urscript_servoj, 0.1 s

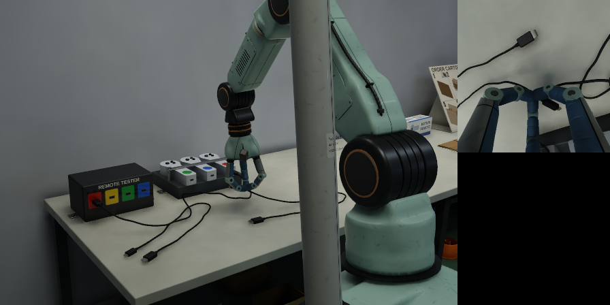R joints 7 29 101 -5 48 -30, 451 -76 53, -13 -7 -99, 88 44 -14, 0, tips 0 -6 132, 7 2 134, -6 2 133. Torso joints 258. Base. Camera -528 681 525, 78 -56 -29, -58 -82 1
servoj([0.1180, 0.5061, 1.7592, -0.0828, 0.8440, -0.5251])
rq_move(255)
set_thumb([0.000, -0.006, 0.132])
set_index([0.007, 0.002, 0.134])
set_middle([-0.006, 0.002, 0.133])
set_torso([0.258])
set_base([0.000, 0.000, 0.0000])

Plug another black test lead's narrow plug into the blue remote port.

servoj([0.1154, 0.5698, 1.6273, -0.0503, 0.9258, -0.3394])
rq_move(198)
set_thumb([0.000, 0.017, 0.109])
set_index([-0.024, -0.014, 0.095])
set_middle([0.024, -0.014, 0.095])
set_base([0.000, 0.000, 0.0001])
